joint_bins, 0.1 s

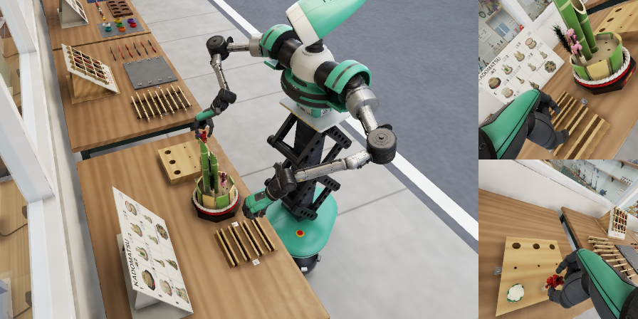R joints 77 57 -93 124 36 -92 121, 450 -204 153, 10 10 -99, 69 -73 0, 18, tips 15 24 125, 15 71 125, 6 43 74, -10 40 66, -22 39 59. L joints 76 69 -91 97 83 -35 -2, 527 288 124, 1 -1 -100, -86 51 -1, 21, tips 15 -22 125, 16 -72 125, 6 -43 74, -10 -40 66, -22 -39 60. Torso joints 298. Base. Camera 1095 1007 1241, -42 -61 -67, -82 57 0

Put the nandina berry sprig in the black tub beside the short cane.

128 128 128 128 128 128 128 0 128 130 128 128 125 128 128 128 128 128 128 128 128 128 128 128 128 128 128 128 128 128 57 128 128 128 128 128 128 128 128 128 128 128 128 128 128 128 128 128 128 128
